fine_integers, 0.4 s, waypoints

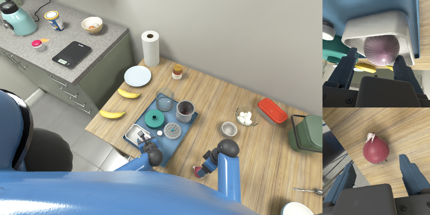R 269 -158 95, -22 14 -97, 81 -52 -26, 76. L 345 179 61, 52 42 -74, -63 78 0, 64. Base. Camera 94 17 917, 48 13 -87, 26 -97 0
26926,-15818,9514,-25484,-13973,1844,7602,34524,17891,6087,-8084,22933,3155,6380,0,0,0

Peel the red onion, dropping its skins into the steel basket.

26827,-15739,9020,-25536,-13856,1812,7600,34532,17902,6556,-8090,22934,3142,6380,13,-5,-1
